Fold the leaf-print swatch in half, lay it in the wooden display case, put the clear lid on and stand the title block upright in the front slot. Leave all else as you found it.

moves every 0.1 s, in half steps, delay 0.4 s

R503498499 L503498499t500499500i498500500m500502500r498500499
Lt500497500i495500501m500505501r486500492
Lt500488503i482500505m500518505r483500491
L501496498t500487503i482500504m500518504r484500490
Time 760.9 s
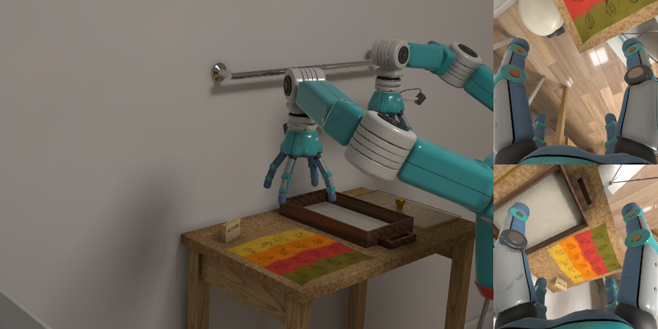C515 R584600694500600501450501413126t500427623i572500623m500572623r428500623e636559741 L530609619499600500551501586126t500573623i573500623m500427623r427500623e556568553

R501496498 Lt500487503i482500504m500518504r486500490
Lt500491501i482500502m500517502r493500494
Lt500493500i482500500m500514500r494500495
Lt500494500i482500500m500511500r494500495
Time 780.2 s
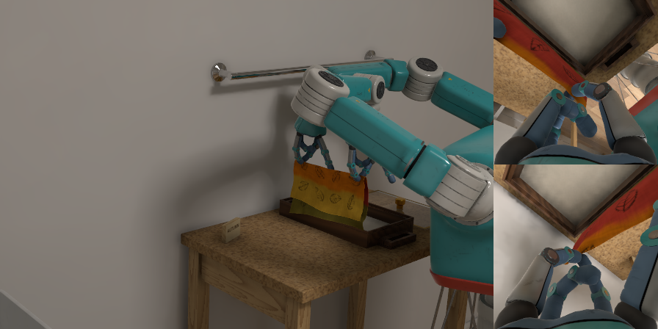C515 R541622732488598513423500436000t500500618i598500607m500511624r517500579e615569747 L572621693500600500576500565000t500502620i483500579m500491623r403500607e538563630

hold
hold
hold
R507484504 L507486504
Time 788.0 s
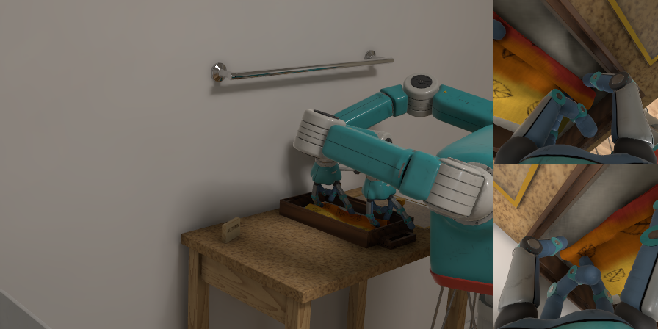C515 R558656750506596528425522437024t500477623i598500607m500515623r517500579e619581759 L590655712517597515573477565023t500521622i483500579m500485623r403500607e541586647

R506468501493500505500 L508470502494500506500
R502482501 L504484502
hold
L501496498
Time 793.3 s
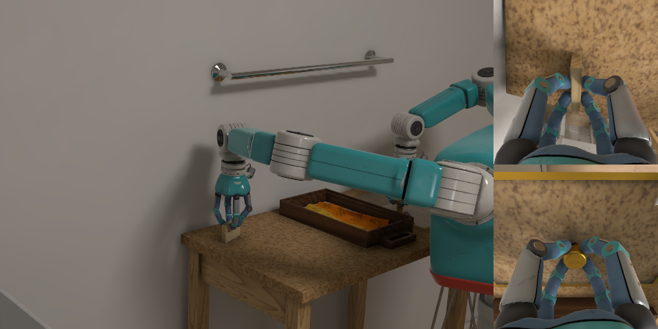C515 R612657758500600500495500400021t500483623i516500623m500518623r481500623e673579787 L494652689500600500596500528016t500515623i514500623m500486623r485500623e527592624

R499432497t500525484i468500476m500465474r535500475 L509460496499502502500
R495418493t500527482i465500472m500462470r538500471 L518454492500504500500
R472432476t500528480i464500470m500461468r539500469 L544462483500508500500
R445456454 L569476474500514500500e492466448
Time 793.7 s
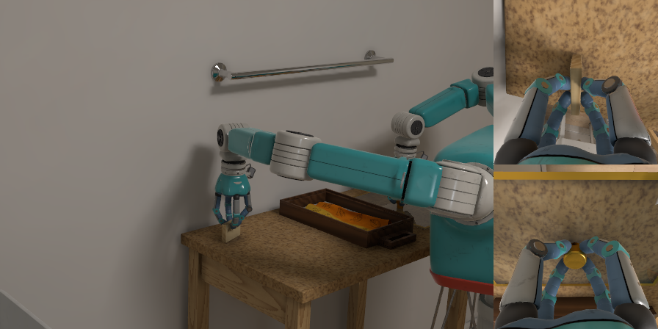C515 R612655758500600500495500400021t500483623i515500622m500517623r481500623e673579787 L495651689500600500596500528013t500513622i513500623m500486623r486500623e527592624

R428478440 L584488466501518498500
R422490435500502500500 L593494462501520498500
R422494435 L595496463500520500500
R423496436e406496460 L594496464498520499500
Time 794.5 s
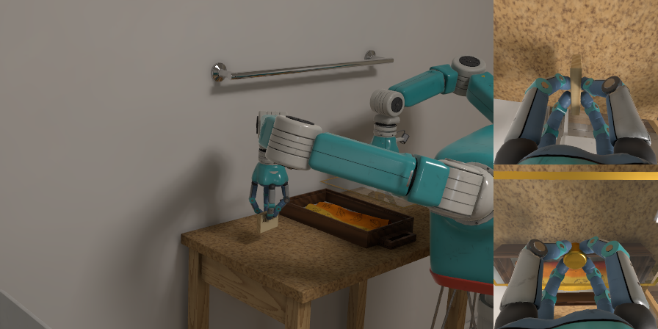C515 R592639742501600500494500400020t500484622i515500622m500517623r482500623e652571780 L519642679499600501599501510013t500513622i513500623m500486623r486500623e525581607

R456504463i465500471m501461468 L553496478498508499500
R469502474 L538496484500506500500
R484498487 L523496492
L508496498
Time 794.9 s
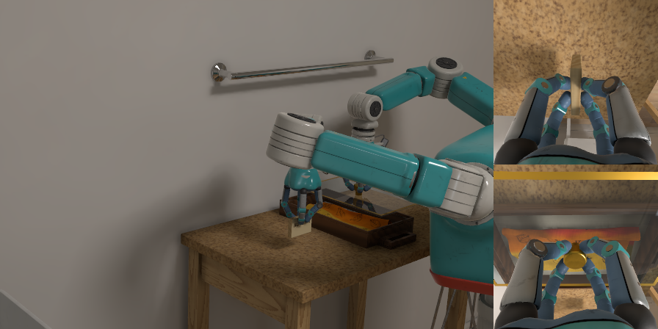C515 R576640730501600500494500400020t500484622i515500622m500517623r482500623e634572770 L537642672499600501600501498013t500513622i513500623m500487623r486500623e525579601

hold
R503496499
R503498499
R502510501501500503500
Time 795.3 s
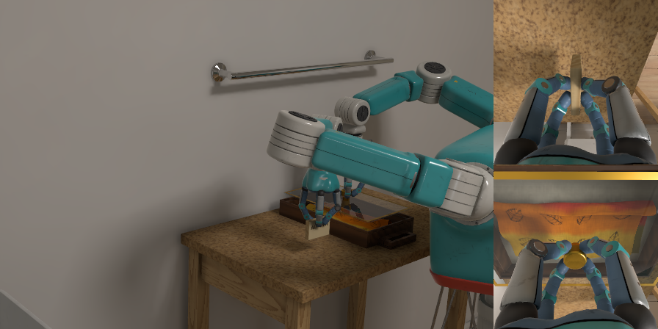C515 R568641724501600500494500400020t500484622i515500622m500517623r482500623e626574765 L546642668499600501600501494013t500513622i513500623m500487623r486500623e525578600

R503520504500500504500e502508505
R504522502e500510504
R503516499i465501472m501461467r539501469e497508501 Li463501468r536501469
R502512496e499508502
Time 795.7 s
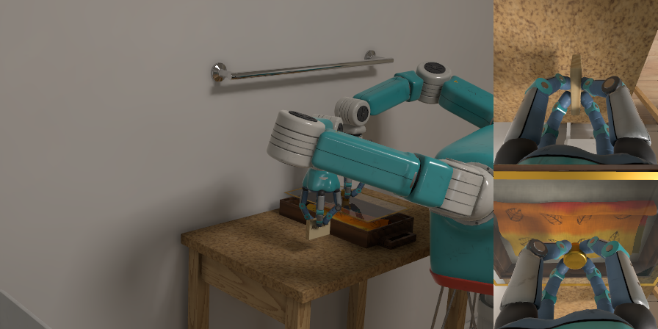C515 R568642724500600500494500400020t500484622i515500622m500517623r482500623e626574765 L546642668499600500600501494013t500513622i513500623m500487623r486500623e525578600

R503508499e497508501
R503504499e498502499
Re500500500
Ri465501473m501461468r539501469
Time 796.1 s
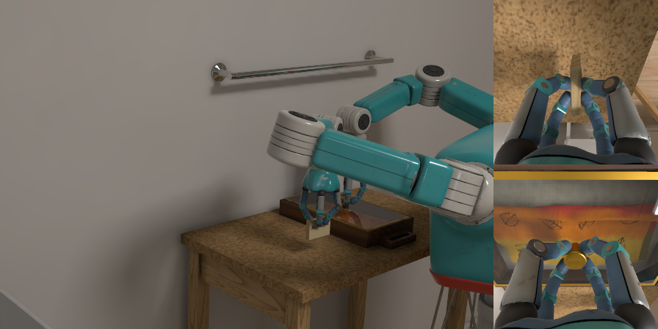C515 R569647724498600500494500400020t500484622i515500622m500517623r482500623e626576766 L546642668499600500600501494013t500513622i513500623m500487623r486500623e525578600

Ri465501473m501461468r539501469
Rt500522487i472501481m501468478r532501479 L504496500
Rt500508496i489500495m501487494r512500494 L513490505
Rt500499500i501500500m500501500r499500500 L526486512499500497500i463501468r536501468
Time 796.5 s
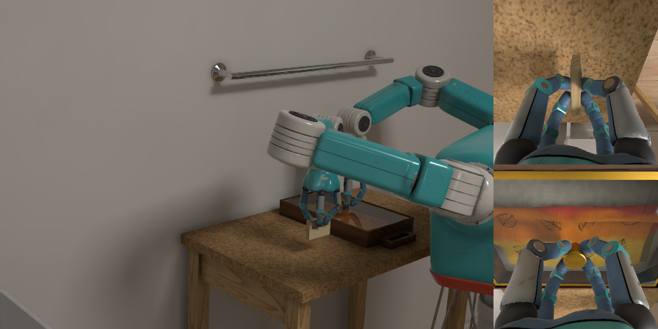C515 R569648724498600500494500400020t500484622i515500622m500517623r482500623e626576766 L546641668499600500600501494013t500513622i513500623m500486623r486500623e525578600

R502500501t500498500i502500500m500502500r498500500 L541482517e507482529
R502498501t500497500i503500500m500503500r498500500 L552480521e510480540
Rt500496500i503500500m500503500r497500500 L562480524
R501492498t500487500i514500500m500512500r488500500 L567484527t500475482i463501468r536501468
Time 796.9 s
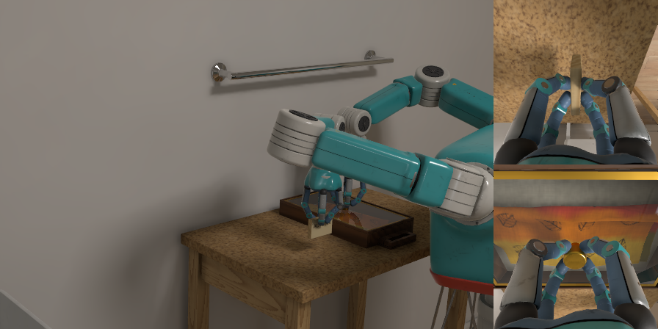C515 R569648724498600500494500400022t500483623i516500623m500518623r481500623e626576766 L548641669499600500600501494013t500513622i513500623m500487623r486500623e525577601

R501472498t500485500i517500500m500516499r484500499 L571490529i463501468m500535468r536501468
R506454501m500513500r488500500 L572496530i463501468r536501468
R529448518 L572498530500498500500i463501468r536501468
R554452534e557468533 L572500530i463501468r536501468
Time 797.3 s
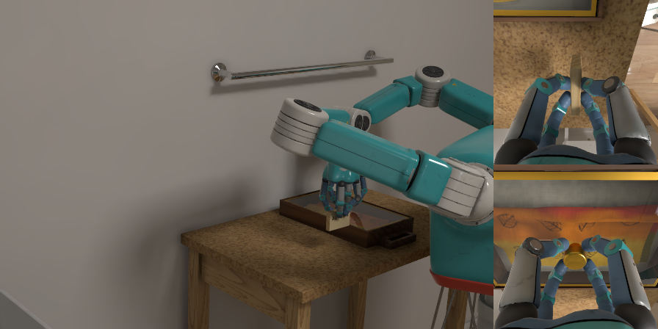C515 R569648725499600500494500400029t500479623i519500623m500521623r478500623e626577766 L559637674500600500600500494013t500513622i513500623m500487623r486500623e527574609

R576468548e576476545 L569506528i463501468r536501468
R586482556e591484551 L562512524i463501468r536501468
R589490557e595490547 L556518523i463501468r536501468
R591490558 L552522521i463501468r536501468
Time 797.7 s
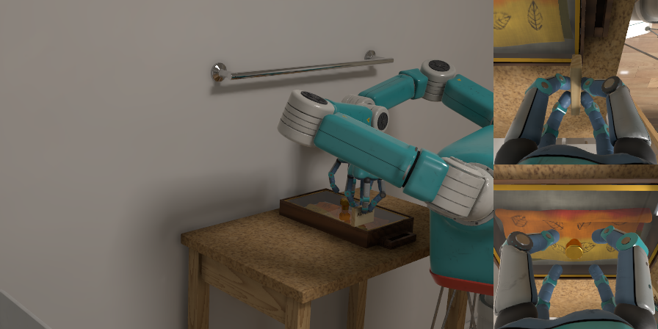C515 R573639727498600500494500400057t500465623i535500623m500535623r465500623e630573767 L575637681500600500600500494014t500513622i513500623m500487623r486500623e531572623

R589490557 L547522518i463501468r536501468
R581490553 L542520516i463502468r536501468
R561492539 L533518511i463502468r536502468
R543494526 L523514508i463502468r536502468
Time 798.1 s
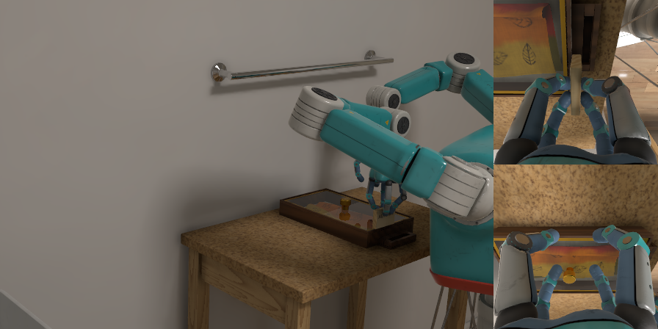C515 R591635739498600499494499400057t500465623i536500623m500536623r464500623e649568777 L588640687500600500600500494014t500513622i513500623m500487623r486500623e537572636

R523496512 L513506505i463502469r536502468
Li463502469r536502468
Li463502469r536502468
Li464502469r536502468
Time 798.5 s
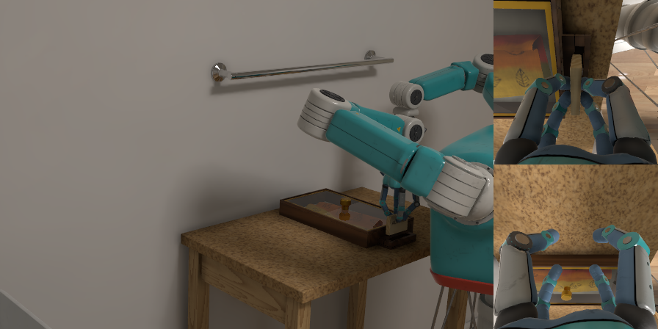C515 R607634749498600499494499400057t500465623i536500623m500536623r464500623e669569783 L596645690500600500600500494014t500513622i513500623m500487623r486500623e542575644

L501498498i464502469r536502468
L502500496502500501500i464502469r536502468
L503502495503500504500i464502469r536502468e504488500
L505504496503500504500i464502469r536502468e505492503
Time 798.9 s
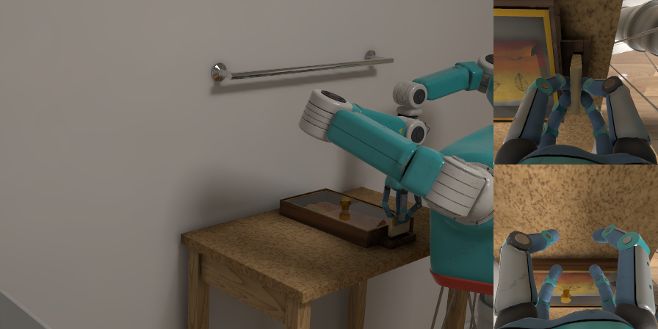C515 R609634750499600499494499400057t500465623i536500623m500536623r464500623e673570784 L597646690500600500600500495014t500513622i513500623m500486623r486500623e543575646

L504506497i464502469r536502468
L501510498i464502469r536502468
L501512498i464502469r536502468
L503514499i464502469r536502468
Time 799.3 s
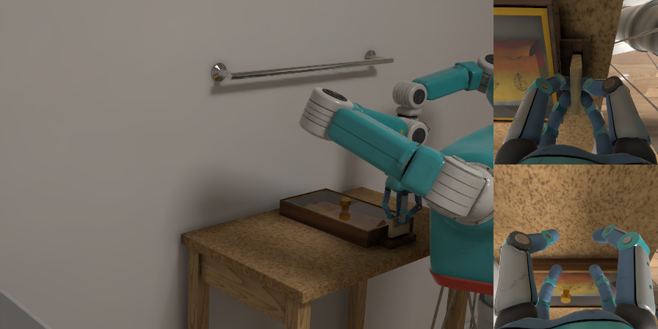C515 R609634750499600499494499400057t500465623i536500623m500536623r464500623e673570784 L597647690499600501600501494014t500513622i513500623m500486623r486500623e544574646

L501514498i464502469m501536468r536502468
Li464502469m501536468r536502468
L501500498i464502469m501536468r536502468
Li464502469m501536468r536502468
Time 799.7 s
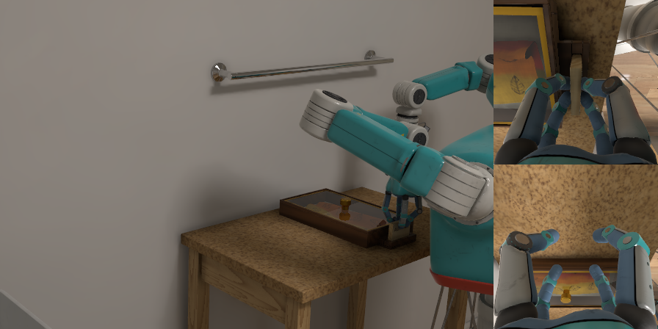C515 R609634750499600499494499400057t500465623i536500623m500536623r464500623e673569784 L597649690499600502600501494014t500513622i513500623m500486623r486500623e544576647

Li464502469m501536468r536502468
Lt500480488i470502479m501529478r530502478
Lt500493496i489501494m500511494r512501494
L500498500t500501500i501500500m500499500r499500500
Lt500502500i502500500m500498500r498500500
L501496498t500503500i503500500m500497500r497500500
L502494496t500503500i503500500m500496500r496500500
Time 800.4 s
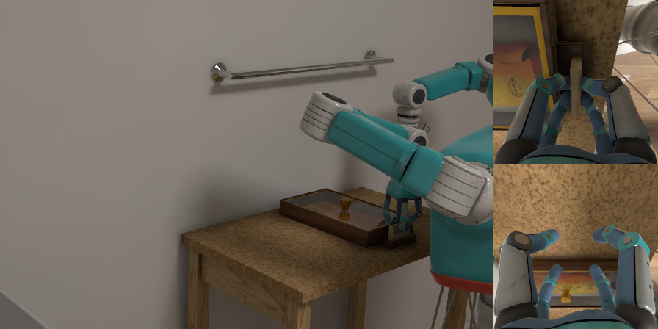C515 R609634750499600499494499400057t500465623i536500623m500536623r464500623e673569784 L598651690499600502600501494014t500514622i513500623m500486623r486500623e544577647

L504492497t500513500i514500500m500487500r487500500
L504492497t500514500i515500499m500486500r487500500
L504490497t500509500i511500500m500490500r491500500
L503488499i504500500m500496500
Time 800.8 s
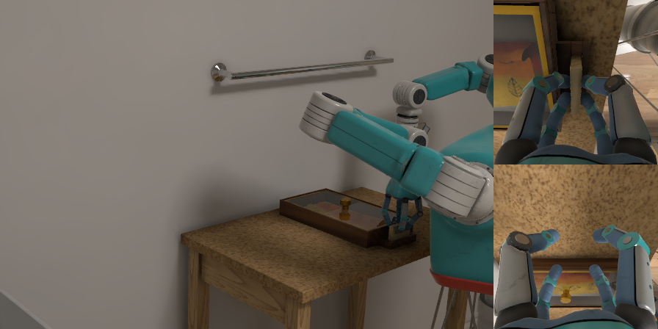C515 R609634750499600499494499400057t500465623i536500623m500536623r464500623e673569784 L597651690499600502600501494021t500517623i517500623m500483623r483500623e544577647

L503484499t500499500
L501470498
L499454497
L489434492
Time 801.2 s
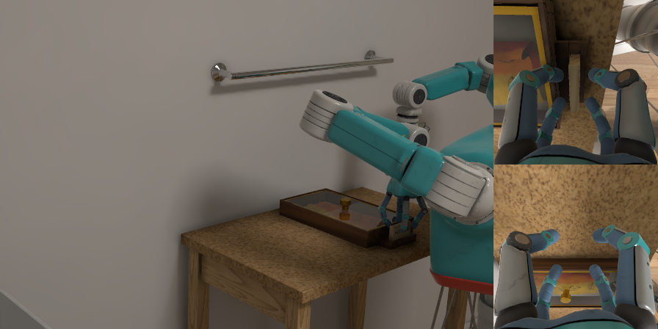C515 R609634750499600499494499400057t500465623i536500623m500536623r464500623e673569784 L598649689499600502600501494045t500530623i529500623m500471623r472500623e544576647

L477422483
L478436481
L483456486
L492476493
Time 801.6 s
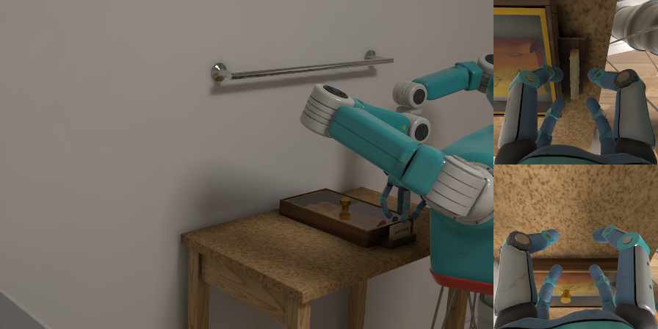C515 R609634750499600499494499400057t500465623i536500623m500536623r464500623e673569784 L597642689499600502600501494044t500529623i529500623m500471623r471500623e544573645

hold
hold
hold
hold
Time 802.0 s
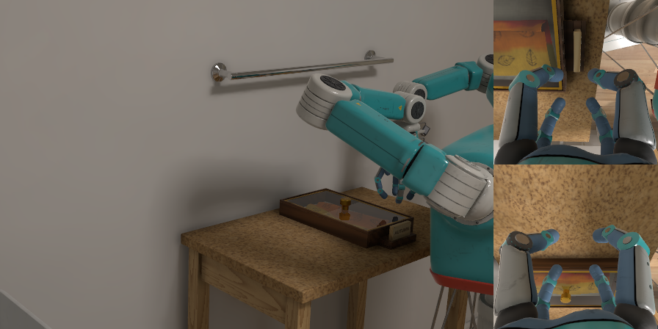C515 R609634750499600499494499400057t500465623i536500623m500536623r464500623e673569784 L593630686499600502600502494044t500529623i529500623m500471623r471500623e541566638

hold
hold
hold
hold
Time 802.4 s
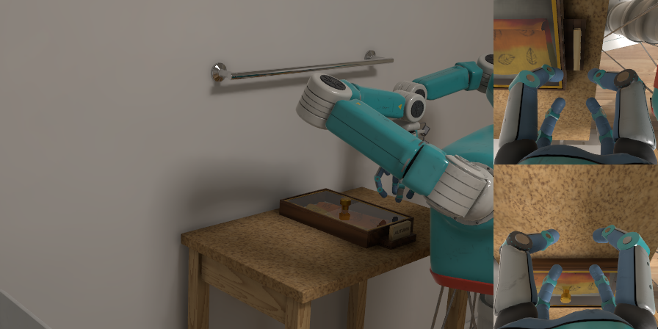C515 R609634750499600499494499400057t500465623i536500623m500536623r464500623e673569784 L593630686498600502600502494044t500529623i529500623m500471623r471500623e541566637

hold
hold
hold
hold
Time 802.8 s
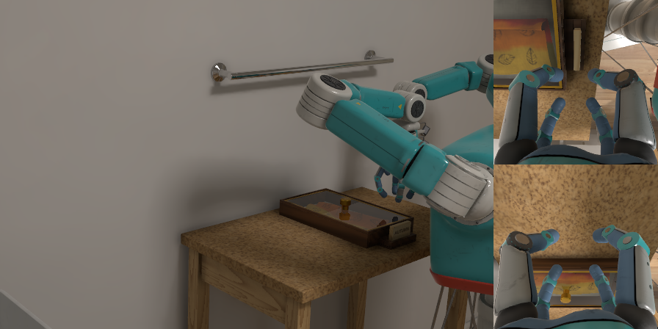C515 R609634750499600499494499400057t500465623i536500623m500536623r464500623e673569784 L593630686498600502600502494044t500529623i529500623m500471623r471500623e541566637

done
